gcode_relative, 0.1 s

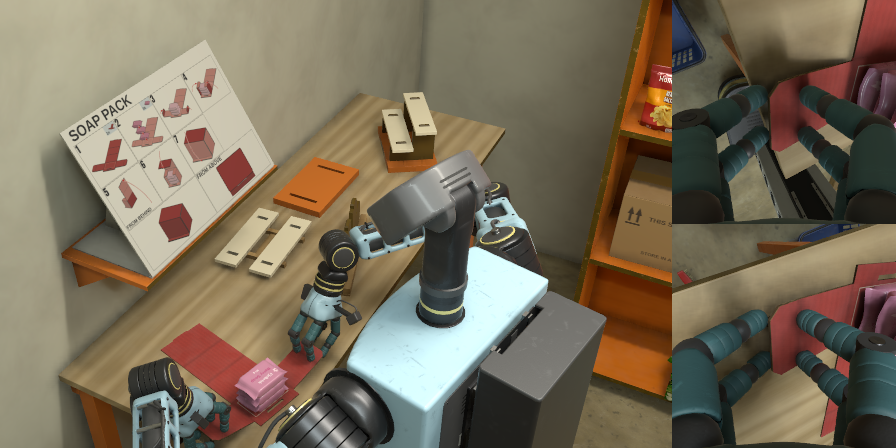R 413 -119 827, 1 40 -92, 3 92 40, 20, tips 19 -19 131, 19 17 130, -19 17 130, -19 -17 130. L 421 151 828, -2 -40 -92, -3 -92 40, 22, tips 19 19 131, 19 -20 131, -19 -20 131, -19 20 131. Base. Camera -372 733 2021, 51 -61 -60, -77 -64 -1

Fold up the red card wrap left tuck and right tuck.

T1 G91 G1 X-0.1 Y2.7 Z-1.3 A-3.8 B0.1 C0.0 S23.2
T1 M100 (thumb) 0.0 -2.3 0.3
T1 M100 (index) 0.0 3.8 1.4
T1 M100 (middle) 0.0 3.6 0.9
T1 M100 (ring) 0.0 -4.0 1.1
T2 G91 G1 X0.3 Y-2.1 Z-1.0 A3.6 B-0.1 C0.0 S23.3
